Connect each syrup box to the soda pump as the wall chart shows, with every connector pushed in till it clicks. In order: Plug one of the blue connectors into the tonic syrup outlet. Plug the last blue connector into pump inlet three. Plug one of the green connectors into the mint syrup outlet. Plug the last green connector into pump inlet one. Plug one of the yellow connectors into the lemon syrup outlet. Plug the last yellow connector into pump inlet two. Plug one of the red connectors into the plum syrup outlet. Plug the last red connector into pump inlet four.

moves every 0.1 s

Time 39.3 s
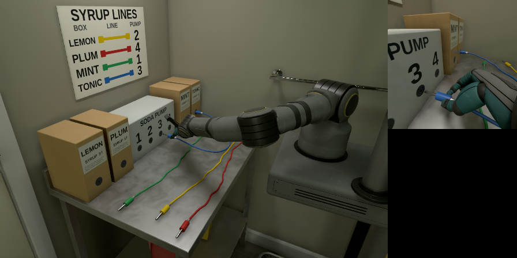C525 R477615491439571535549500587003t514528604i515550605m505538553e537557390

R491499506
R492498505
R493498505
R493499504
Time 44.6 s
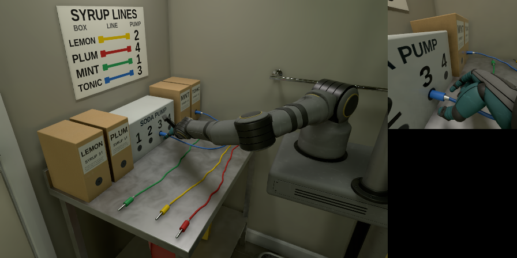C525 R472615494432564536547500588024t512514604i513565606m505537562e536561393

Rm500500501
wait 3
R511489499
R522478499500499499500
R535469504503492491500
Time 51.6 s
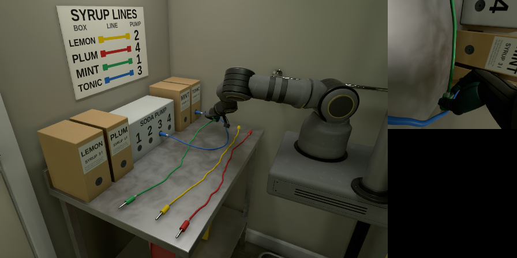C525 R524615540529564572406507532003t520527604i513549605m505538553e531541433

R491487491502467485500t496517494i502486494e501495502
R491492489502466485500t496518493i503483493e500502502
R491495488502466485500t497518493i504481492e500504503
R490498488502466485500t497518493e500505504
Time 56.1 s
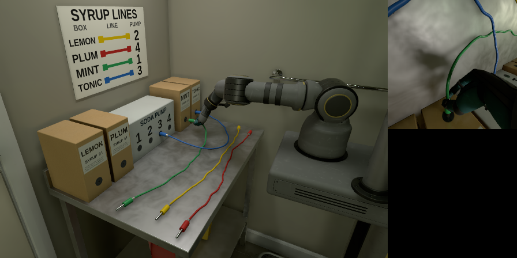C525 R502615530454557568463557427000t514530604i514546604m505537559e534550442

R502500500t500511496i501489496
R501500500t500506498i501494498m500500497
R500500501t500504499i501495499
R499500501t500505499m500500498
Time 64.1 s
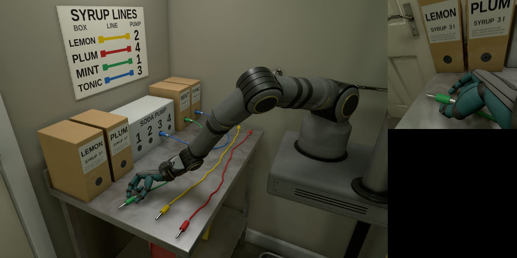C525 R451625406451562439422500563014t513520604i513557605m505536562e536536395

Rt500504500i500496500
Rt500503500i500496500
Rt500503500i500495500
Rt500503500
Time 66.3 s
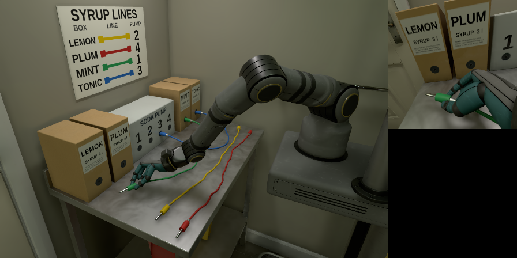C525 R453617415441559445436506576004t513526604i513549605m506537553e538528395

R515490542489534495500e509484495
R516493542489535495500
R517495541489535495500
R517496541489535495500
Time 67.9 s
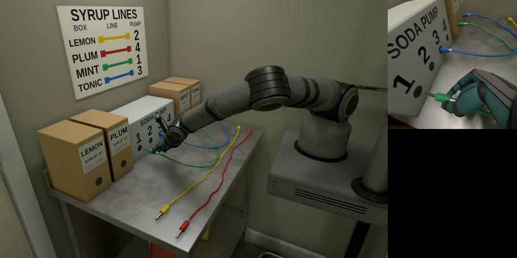C525 R463615459423563511545542578004t513526604i513549605m506538553e539533390

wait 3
R501500501
hold
hold
R496501502
R492501504
R490501506
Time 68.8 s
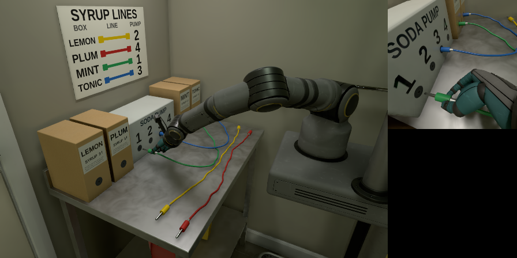C525 R462615459423563511545542578004t513526604i513549605m506538553e539534391

R490500506
R491499506t504518494
R492499505
R492499505
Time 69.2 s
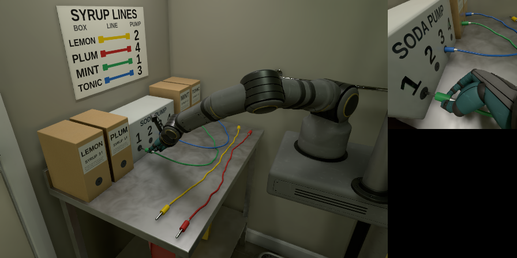C525 R459615461423563511545542578004t514527604i513549605m506538553e537536392

R493500505
hold
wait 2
R500499501
hold
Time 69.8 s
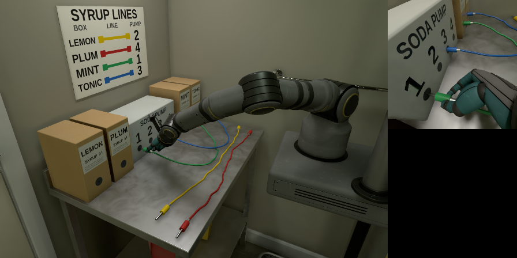C525 R457615462423563511545542579004t514527604i514549605m506538553e537537394

hold
R497500502t502516494i503484493
R495500503t502512496i502488496
R495500504t501504499i500496499
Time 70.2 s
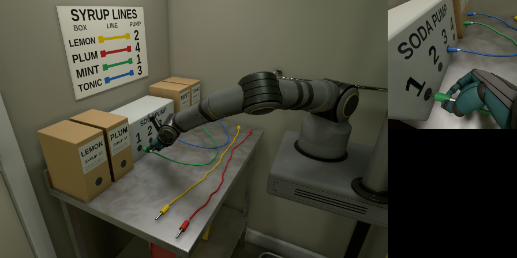C525 R457615462423563511545542578004t514527604i515549605m506538553e536537394

Rt500499500i498500500
Ri499501500
R501500500t501498500i500501500
R509501495502500503500t501498500i500502500
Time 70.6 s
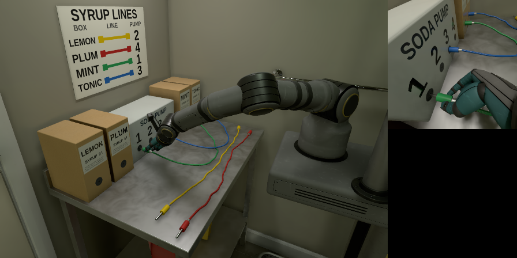C525 R456615462423563511545542578007t513524604i513551606m506538553e536538395

R516502491503499505500t500502500i500497499m500499510
R515502492503499505500t500509498i501490497m500499508
Rt500515496i502485495m500500503
R504500499t501514496i503486495m500500497
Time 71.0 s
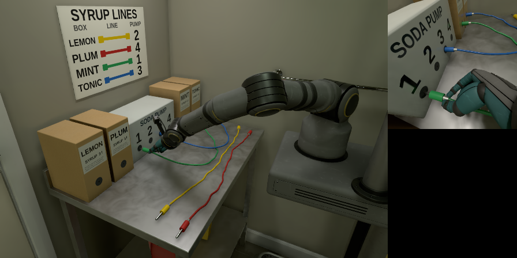C525 R460616460420559512543542580000t513529603i514546604m506537560e538537390

Rt501512496
R501499500t501512496m500500497
Rt500513496i501488495
R499499501i500487495m500500497
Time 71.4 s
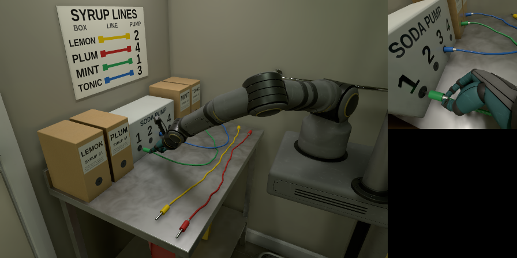C525 R460616460420559512543542580000t514530604i516546604m506537556e538536390

R497499502t500513495
R493499504t500514495i501486494m500501498
R490498506
R486499508
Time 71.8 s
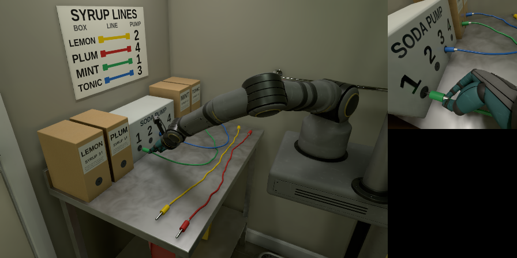C525 R459615460420559512543542580000t513530604i514546605m506537553e538537391

R484499510
R483500510
R482499509
R484500508
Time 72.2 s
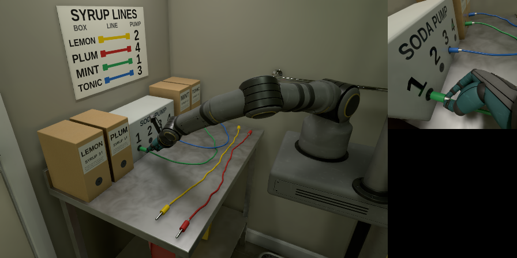C525 R455615462420559512543542580000t511530603i514546605m506538553e536539393

R489500506
hold
hold
hold
R499500501
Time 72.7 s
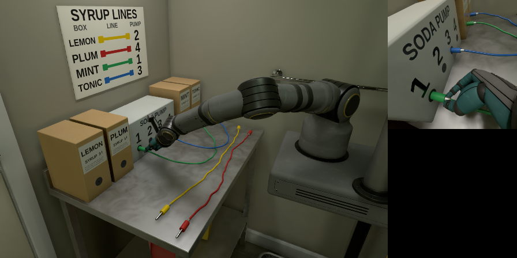C525 R454615463420559512543542580000t510530603i514546605m506538553e536540394

R503500498
R504500498t503507498i501494497m500500502
Rt502494500i499508500m500497504
Rt501485501i499517501m500499508
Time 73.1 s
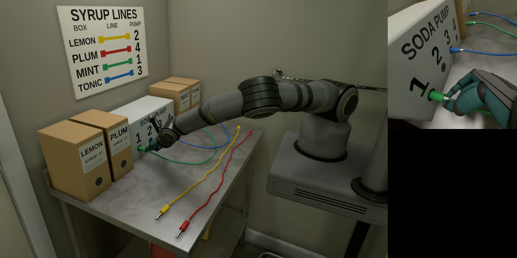C525 R455615462420559512543542580002t512527604i513550604m506536556e536539393

R502500500t501484501i499518501
hold
Rt500495500i500504500m499500502
Rt500499500
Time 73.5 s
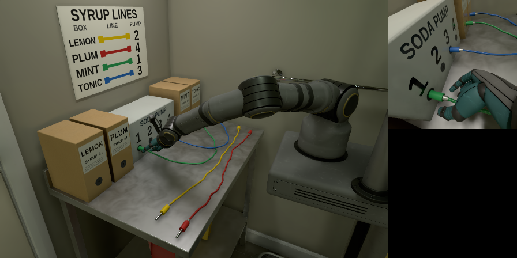C525 R455615462420559512542542580024t513514604i513564605m505536562e536539393

Rm500500501
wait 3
R511491497
R521481491500498501500
R535472480503490502500
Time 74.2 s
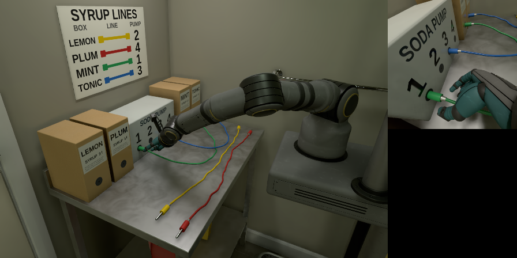C525 R458613461420558512542542580023t513514605i513564605m505536562e538536391

R543469469507479502500
R546474460510470503500
R543480455512464503500t500503500i500497500
R537487452512461504500t500504500i500496500e526451517
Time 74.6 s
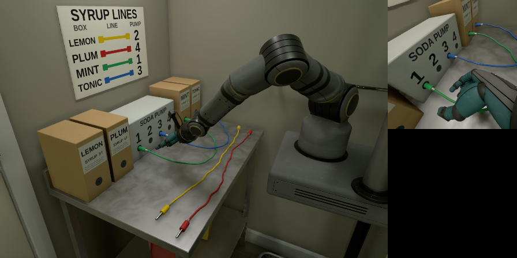C525 R471605450417556495519535592023t513515605i513564605m505536562e547515391

R531491450512460504500t501509499i501491499m500500498e520466514
R526495449512460504500t500502500i500498500m499500500e514479509
R523499450512460504500i500501500e508489505
R521503451512459504500m500500501e502498500
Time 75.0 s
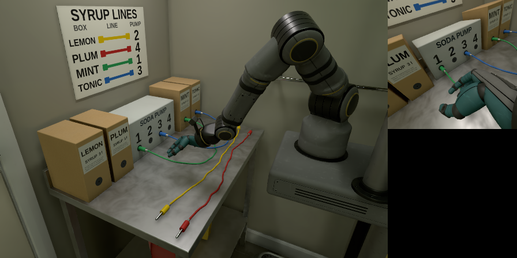C525 R480602434423555469477522595016t513519604i513559605m505536562e553507394

R518506452512459504500e497505497
R516510452511459504500e492512493
R512515452511460504500
R508523455510464504500
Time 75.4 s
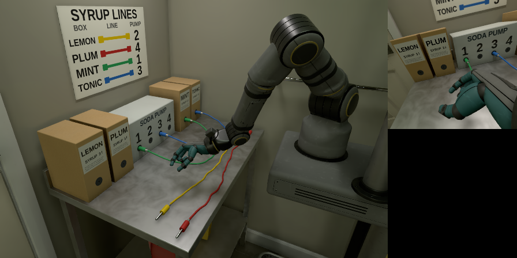C525 R485605417439558446438508578017t513518605i513561605m505536562e552509392

R503529460509469503500
R500524473506479502500
R500515486
hold
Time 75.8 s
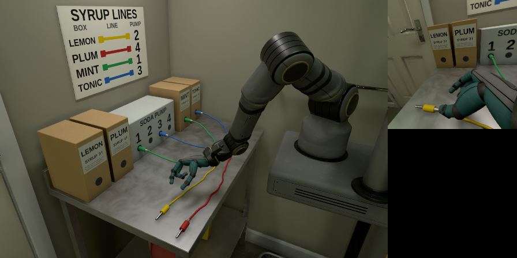C525 R487612407454562436419500559018t513518605i513561605m505536562e547517389

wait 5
R499499501
hold
hold
hold
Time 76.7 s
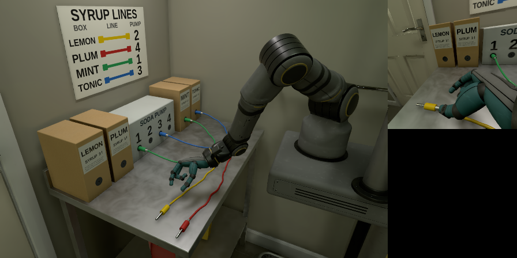C525 R486613406455562436418500558018t513518605i513561605m505536562e547518389

R491507491500496500500
R483515481500492500500e493518494
R479524476500490500500
R481528477500491500500
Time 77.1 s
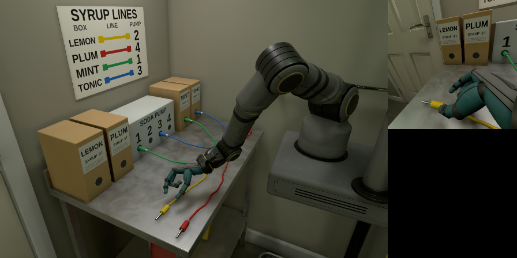C525 R482618401460562432414500551018t513518605i513561605m505536562e545522388

R486527483
R491524489t500504500i500498500
R495515494t500506500i500495500
hold
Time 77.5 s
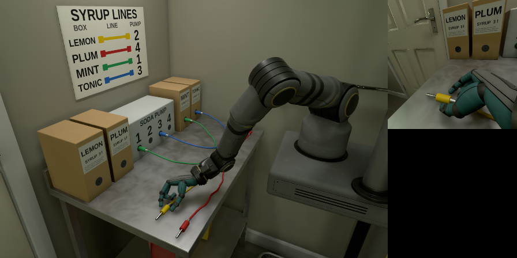C525 R479625397462562431412500548012t513522605i513558605m505536562e542529388

R500502500t500505500i500495500
Rt500504500i500495500
Rt500504500i500495500
R500500501t500505500i500495500
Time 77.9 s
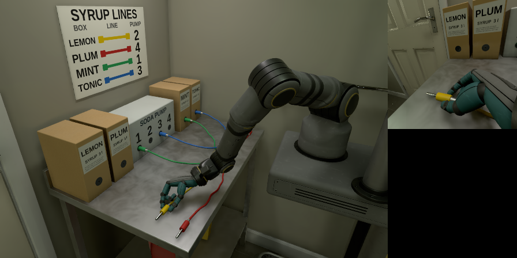C525 R479625397462562431412500548005t513526605i513553606m505536562e542530388

Rt500501500i500499500
Rt500507497i501492497m500500499
Rt500514494i502485494m500500497
Rt501519493i503482493
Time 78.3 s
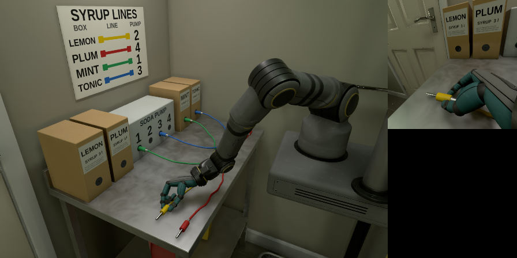C525 R479625397462562431412500548003t513528604i513551605m505537560e542530388

Rm500500497
Rm500500497
hold
Rm500500497
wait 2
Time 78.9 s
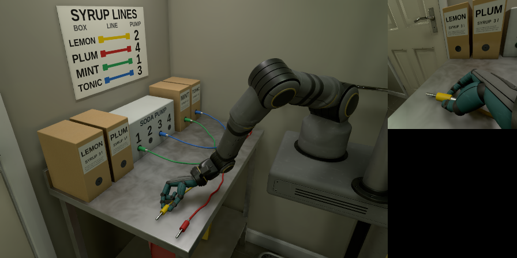C525 R479625397462562431413500548003t513528604i514551605m505537556e542530388

R500494501m500500498
R498488502
R486481508e502489504
R471478514m500501498e498491510
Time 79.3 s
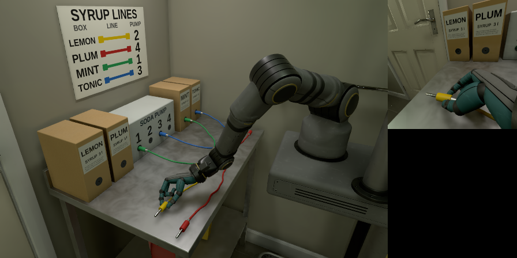C525 R477622398462562431413500548003t513528604i514551605m505537554e542528388

R456478520498502500500e494494515
R448479522496506499500e491497519
R454484519492514497500
R463489514488523494500
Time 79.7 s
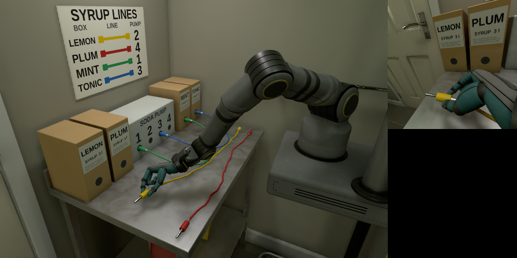C525 R462616404458559431417505555003t513528604i514551605m505538552e540526393

R474494509484529493500
R480497506482532492500
R484498504481533492500e505494496
R486499503481533492500t503517494e505497493
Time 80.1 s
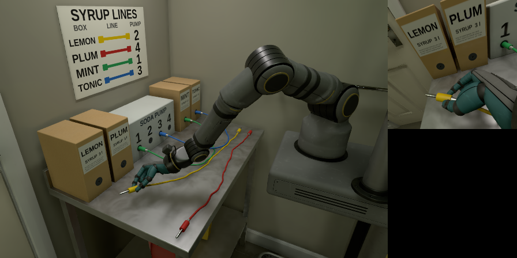C525 R455614406440550438441524577003t512528604i514551605m505538552e541524395

R487499501481533492500e506498490
R487499501481533491500e506500489
R488499500481533491500
R488500500481533491500
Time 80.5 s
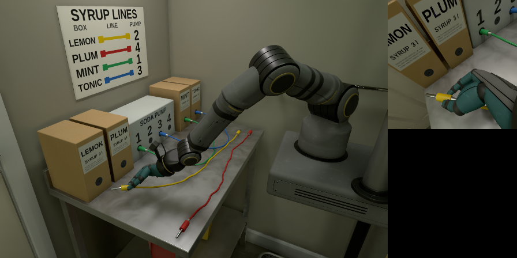C525 R450614407424545453474545585003t513528604i514551605m505538552e542523392

R488500500482533492500
R488501499481532492500
R488500498481532492500
R487500497481532492500
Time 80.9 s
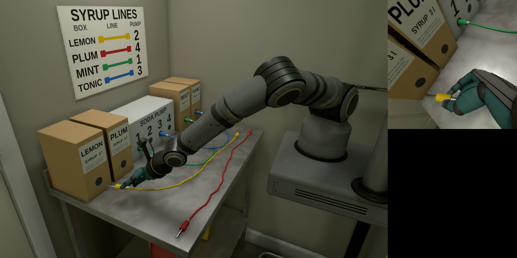C525 R446615407415545472508563578003t513529604i514551605m505538552e544528386

R485500496482531492500
R485500494484528492500
R489500495489520494500
hold
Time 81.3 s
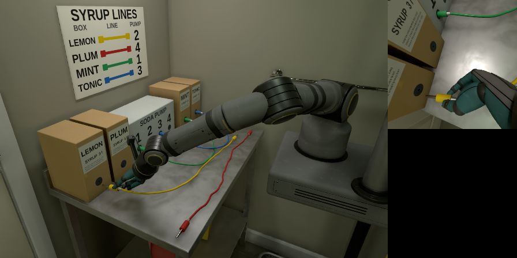C525 R441615406413548490533572561003t513529604i514551605m505538552e543537382

R498500500
Rt504517494
hold
hold
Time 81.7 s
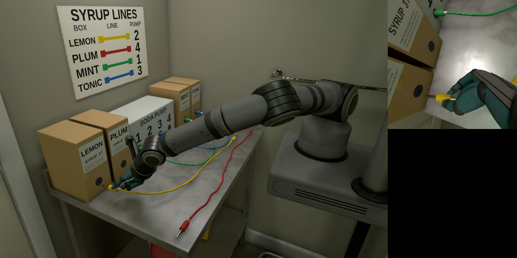C525 R441615406413549491535573559003t513529604i514551605m505538552e543539382

hold
hold
hold
hold
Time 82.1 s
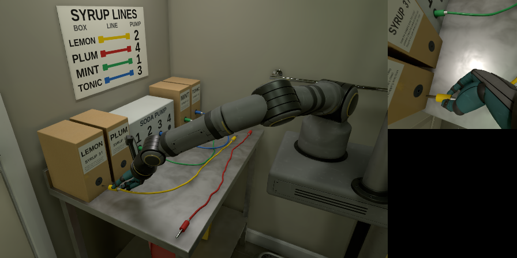C525 R441615406413549491534573559003t514529604i514551605m505538552e543539382

hold
hold
hold
hold
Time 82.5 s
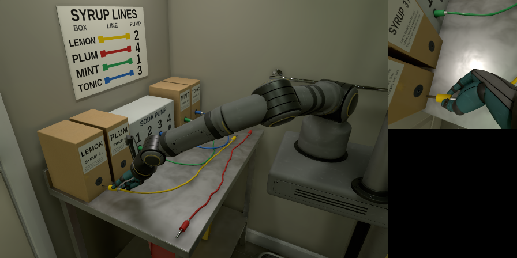C525 R441615406413549491534573559003t514529604i514551605m505538552e543539382

hold
hold
hold
hold
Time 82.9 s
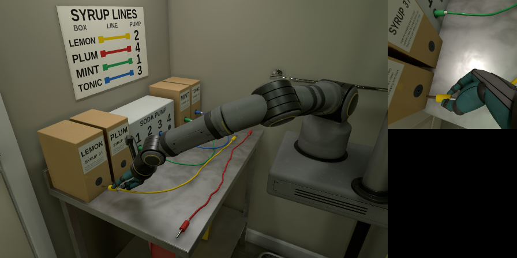C525 R441615406413549491534573559003t514529604i514551605m505538552e543539382

hold
hold
hold
hold
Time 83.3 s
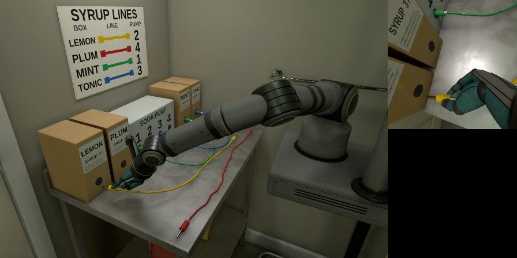C525 R441615406413549491534573559003t514529604i514551605m505538552e543539382

hold
hold
hold
hold
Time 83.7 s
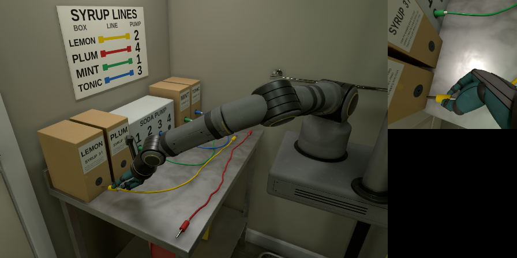C525 R441615406413549491534573559002t514529604i514551605m505538552e543539382

hold
hold
hold
Rt501516494i503482493
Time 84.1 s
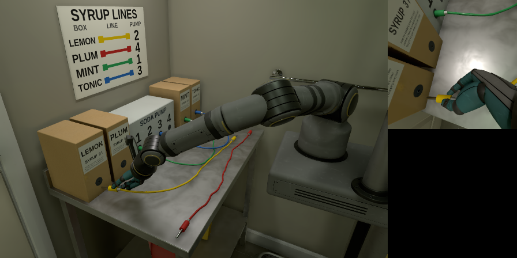C525 R441615406413549491534573559002t515529604i514551605m505538552e543539382

Rt500511496i502487495
Rt500506498i500492497
Ri499493497
hold
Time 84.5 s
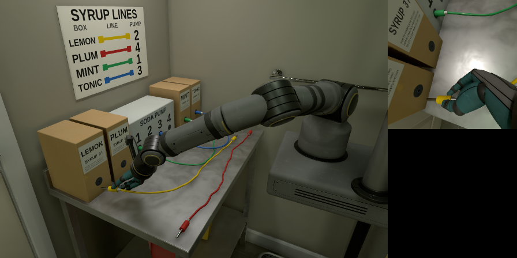C525 R441615406413549491534573559003t513528604i514551605m505538552e543539382

Rt502507498
hold
hold
hold
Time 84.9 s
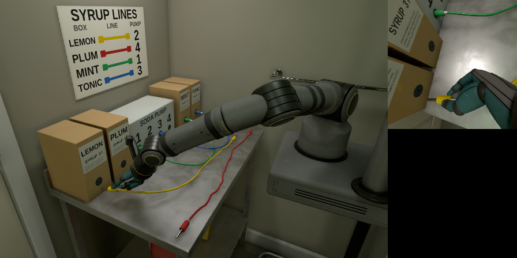C525 R441615406413549491534573559003t514528604i513551605m505538552e543539382

hold
hold
hold
hold
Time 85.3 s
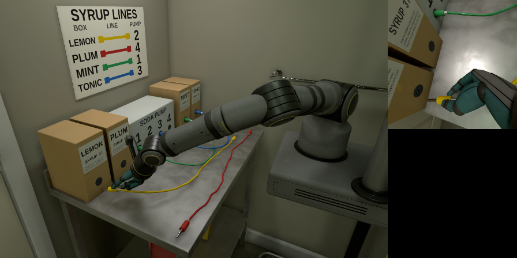C525 R441615406413549491534573559003t514528604i514550605m505538552e543539382

hold
R498494508499506500500
R495490513499511500500
R493490514499511500500
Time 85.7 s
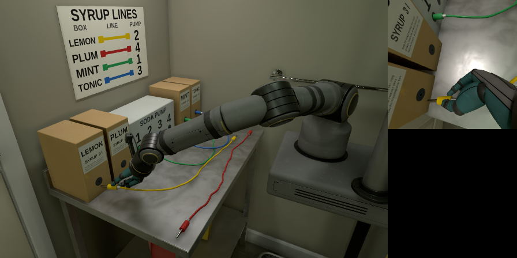C525 R440613408413548496538573556002t514529604i514550604m505538552e542540383

R492495511
R492499507
R491501505
R490503501
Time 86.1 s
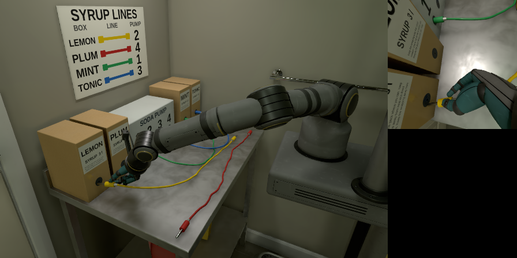C525 R437613411413549500541573555000t514532603i514547603m505538552e540542385

R490505499t500506498
R493504498t499504499i500497500
Rt498496502i499506503m500499510
Rt498498502i499502502
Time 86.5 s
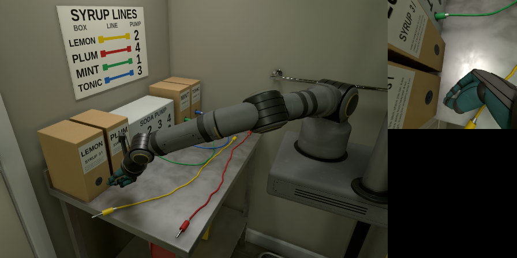C525 R435614410413549500541573555000t513533603i514548605m506536558e539545387

R500500501t499500502i500500502
Rt500503500i501496500
Rt500505500i501494500
R501499501501499500500t500501499i500497499
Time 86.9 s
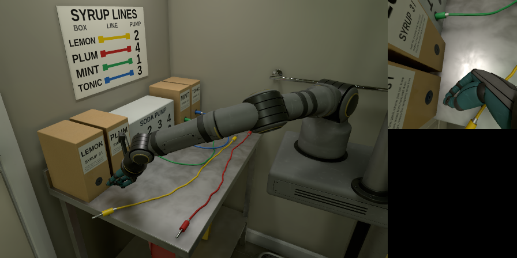C525 R435614410413549500540573555000t513534605i514545606m505537562e539546387

R504497499508490501500t500495500i499503500
R507495498516481502500t500486500i499513500
R511494495522473503500t500482500i499519500
R514493494525469503500t500498500i500505500
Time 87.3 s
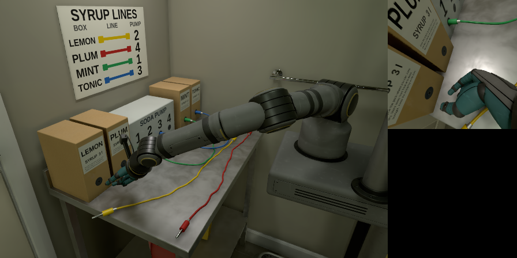C525 R437613409413548490526564573014t513521605i513558606m505537562e542543383

R517494492527468503500t500500499i499500500
R518494491527468503500t500497500i500502500
R518495490527468503500
R518496490527468503500
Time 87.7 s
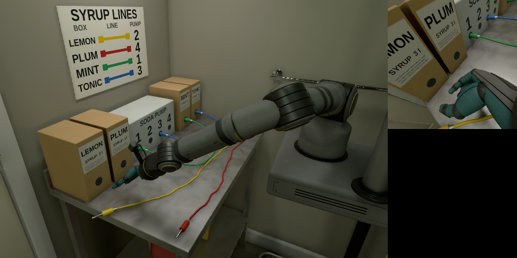C525 R442611405418551474495539592016t512519605i513560606m505537562e548539376

R517498490527467503500
R516499490527467503500
R514502489526468503500e510506489
R511505489524471503500
